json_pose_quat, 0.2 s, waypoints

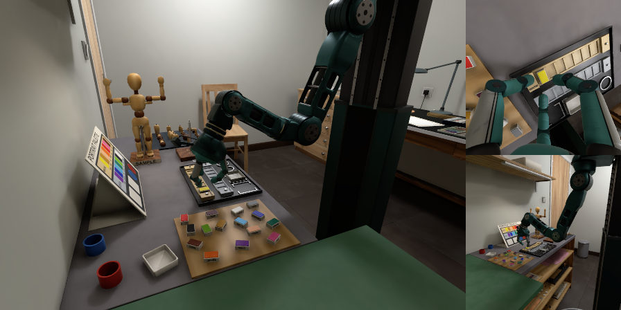R 502 -122 869, 0 -35 -94, -88 -44 17, 37, tips 0 -27 152, 23 13 152, -23 13 152. Base. Camera 795 501 1215, -50 -78 -37, -84 54 -1
{"arm": {"position": [0.502, -0.122, 0.869], "rotation": [0.152, 0.844, -0.507, 0.089], "gripper": 0.037, "thumb": [0.000, -0.027, 0.152], "index": [0.023, 0.013, 0.152], "middle": [-0.023, 0.013, 0.152]}, "base": [0.000, 0.000, 0.000]}

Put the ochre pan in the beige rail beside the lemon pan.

{"arm": {"position": [0.533, 0.002, 0.863], "rotation": [0.122, 0.951, -0.253, 0.125], "gripper": 0.038, "index": [0.023, 0.014, 0.152], "middle": [-0.023, 0.014, 0.152]}, "base": [0.000, 0.000, 0.001]}
